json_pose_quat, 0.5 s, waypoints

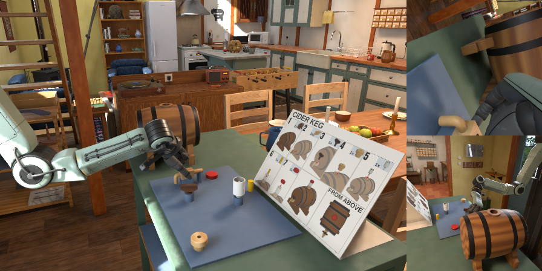R 671 -9 60, 56 -4 -83, 6 100 0, 23, tips 20 27 148, 20 86 150, 8 52 89, -13 49 79. Camera 316 -917 569, 40 84 -36, 90 -43 -1
{"arm": {"position": [0.671, -0.009, 0.060], "rotation": [0.294, 0.030, 0.955, -0.011], "gripper": 0.023, "thumb": [0.020, 0.027, 0.148], "index": [0.020, 0.086, 0.150], "middle": [0.008, 0.052, 0.089], "ring": [-0.013, 0.049, 0.079]}}

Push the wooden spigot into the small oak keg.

{"arm": {"position": [0.670, -0.009, 0.060], "rotation": [0.296, 0.032, 0.955, -0.008], "gripper": 0.017, "thumb": [0.019, 0.031, 0.149], "index": [0.021, 0.080, 0.150], "middle": [0.008, 0.052, 0.090], "ring": [-0.013, 0.049, 0.080]}}
